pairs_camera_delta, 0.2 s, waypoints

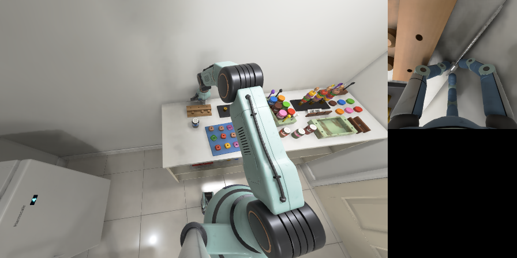R 66 -209 936, 2 24 97, -11 -97 24, 23, tips 0 -13 147, 20 12 147, -19 11 147. Base. Camera 731, 0 -49 -87

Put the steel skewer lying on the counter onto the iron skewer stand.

position x=+0 y=+1 z=+1 grip=+1 thumb thumb_x=+0 thumb_y=+0 thumb_z=+0 index index_x=+1 index_y=+0 index_z=+0 middle middle_x=+0 middle_y=+0 middle_z=+0
